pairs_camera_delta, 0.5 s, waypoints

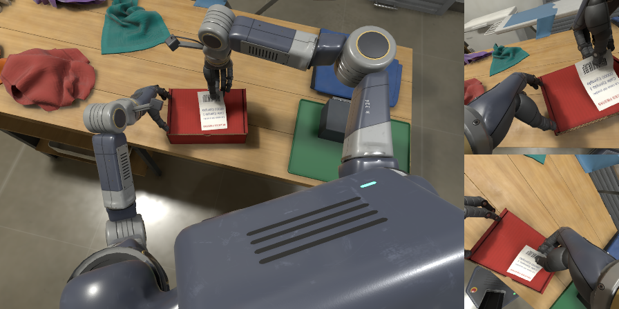R -55 -174 794, -2 78 63, -5 -63 77, 0, tips 15 40 124, 21 51 125, 4 51 125, -13 47 122, -28 49 110. L -196 -127 815, 34 29 89, 7 94 -34, 88, tips 16 5 124, 24 -98 126, 6 -98 125, -10 -40 66, -21 -39 60. Base. Camera 1610, 5 -32 -95

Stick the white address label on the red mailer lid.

R: position x=+1 y=-7 z=+31 rotation rx=-1.6 ry=-0.1 rz=-0.4 thumb thumb_x=+0 thumb_y=+5 thumb_z=-2 index index_x=+0 index_y=-2 index_z=-1 middle middle_x=+0 middle_y=-3 middle_z=-1 ring ring_x=+0 ring_y=+0 ring_z=+0 little little_x=+0 little_y=+0 little_z=+0 | L: position x=+0 y=+5 z=+13 rotation rx=-1.3 ry=-0.5 rz=-0.3 grip=-1 thumb thumb_x=-5 thumb_y=-2 thumb_z=+0 index index_x=-5 index_y=-3 index_z=-1 middle middle_x=+0 middle_y=+0 middle_z=+0 ring ring_x=+0 ring_y=+0 ring_z=-1 little little_x=+0 little_y=+0 little_z=+0 | base forward=+0 left=+0 turn_left=+0.0
